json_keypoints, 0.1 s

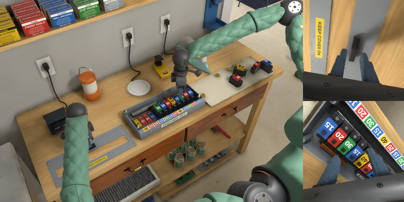R 684 72 116, 0 1 -100, -84 54 0, 56. L 714 586 55, 0 0 -100, 100 -4 0, 28. Base. Camera -66 719 1066, 59 -37 -72, -56 -83 -3
{"right": {"points": [683.9, 71.2, 235.6, 716.3, 51.5, 115.5, 652.1, 92.5, 115.6]}, "left": {"points": [713.5, 586.5, 174.6, 737.5, 585.3, 54.6, 689.6, 587.0, 54.6]}, "base": [0.0, 0.0, 0.000]}

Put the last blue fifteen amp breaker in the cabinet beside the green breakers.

{"right": {"points": [676.2, 6.8, 234.8, 701.3, -21.7, 114.7, 650.9, 35.5, 114.8]}, "left": {"points": [713.7, 587.6, 173.5, 737.6, 586.4, 53.5, 689.7, 588.1, 53.5]}, "base": [0.0, 0.0, -0.001]}
